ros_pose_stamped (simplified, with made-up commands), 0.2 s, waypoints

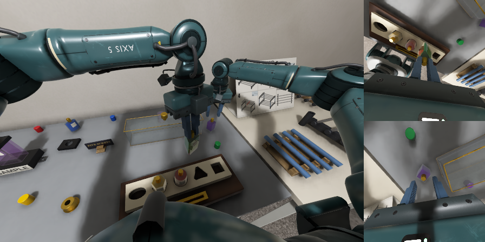R 535 -244 106, 0 0 -100, 17 98 0, 41. L 337 -84 216, -16 -6 -99, 40 -92 -1, 14. Base. Camera 112 -15 459, 74 -14 -66, -18 -98 0
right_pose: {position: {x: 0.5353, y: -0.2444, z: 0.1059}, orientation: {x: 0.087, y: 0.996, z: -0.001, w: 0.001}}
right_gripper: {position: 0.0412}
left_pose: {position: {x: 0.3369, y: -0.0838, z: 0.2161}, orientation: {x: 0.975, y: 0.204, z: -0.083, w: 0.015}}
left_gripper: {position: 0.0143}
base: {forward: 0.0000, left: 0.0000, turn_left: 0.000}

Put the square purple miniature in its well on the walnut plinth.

right_pose: {position: {x: 0.5352, y: -0.2443, z: 0.1059}, orientation: {x: 0.088, y: 0.996, z: 0.000, w: 0.001}}
left_pose: {position: {x: 0.3152, y: -0.0965, z: 0.2082}, orientation: {x: 0.989, y: 0.123, z: -0.086, w: 0.009}}
left_gripper: {position: 0.0003}
